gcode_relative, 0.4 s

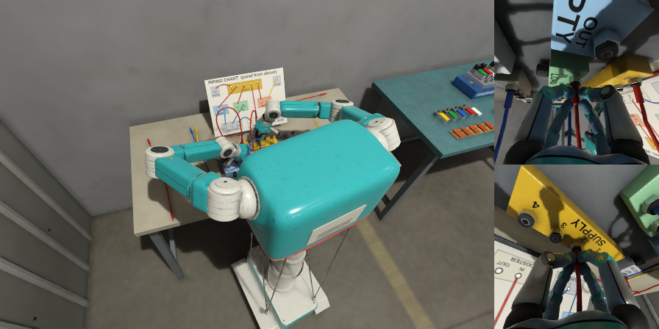R 511 -84 75, 25 20 -95, 19 95 25, 9, tips 0 -10 122, 11 0 123, 0 13 123, -11 0 123. L 414 6 74, 13 -67 -73, 63 62 -46, 15, tips 0 12 121, 12 0 121, 0 -16 121, -15 0 121. Base. Camera -328 397 1075, 55 -28 -79, -44 -90 1

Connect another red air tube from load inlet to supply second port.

T1 G91 G1 X0.0 Y0.0 Z0.0 A0.0 B0.0 C0.0 S39.3
T1 M100 (thumb) 0.0 -16.4 1.0
T1 M100 (index) 15.7 0.0 0.5
T1 M100 (middle) 0.0 13.4 0.5
T1 M100 (ring) -15.3 0.0 0.0
T2 G91 G1 X0.0 Y0.0 Z0.0 A0.0 B0.0 C0.0 S40.4
T2 M100 (thumb) 0.0 3.1 -0.4
T2 M100 (middle) 0.0 -0.5 -0.5
T2 M100 (ring) -1.2 0.0 -0.5
